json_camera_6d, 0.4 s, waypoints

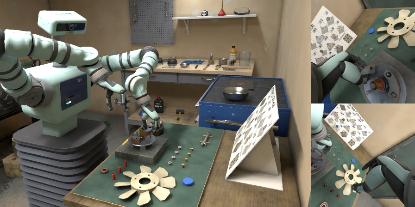R -133 18 917, 4 95 32, 93 8 -37, 31, tips 12 9 104, 13 69 105, 5 37 62. L -27 115 1098, -16 90 40, -89 -30 34, 16, tips 13 -26 104, 20 -54 105, 6 -55 105. Base. Camera 583, -4 -95 -32
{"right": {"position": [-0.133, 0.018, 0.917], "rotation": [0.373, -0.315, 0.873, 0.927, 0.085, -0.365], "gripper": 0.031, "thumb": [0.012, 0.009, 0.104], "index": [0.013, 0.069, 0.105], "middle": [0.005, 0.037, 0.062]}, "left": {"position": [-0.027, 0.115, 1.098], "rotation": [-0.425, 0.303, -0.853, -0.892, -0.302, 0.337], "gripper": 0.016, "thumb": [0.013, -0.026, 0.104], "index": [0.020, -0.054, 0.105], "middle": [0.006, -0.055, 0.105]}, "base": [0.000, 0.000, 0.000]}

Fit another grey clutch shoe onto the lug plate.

{"right": {"position": [-0.133, 0.018, 0.917], "rotation": [0.373, -0.316, 0.872, 0.927, 0.085, -0.365], "gripper": 0.031, "thumb": [0.013, 0.009, 0.104], "index": [0.013, 0.068, 0.105], "middle": [0.005, 0.037, 0.062]}, "left": {"position": [-0.026, 0.123, 1.100], "rotation": [-0.423, 0.307, -0.852, -0.891, -0.311, 0.331], "gripper": 0.001, "thumb": [0.016, -0.049, 0.095], "index": [0.018, -0.042, 0.101], "middle": [0.005, -0.042, 0.100]}, "base": [0.000, 0.000, 0.000]}
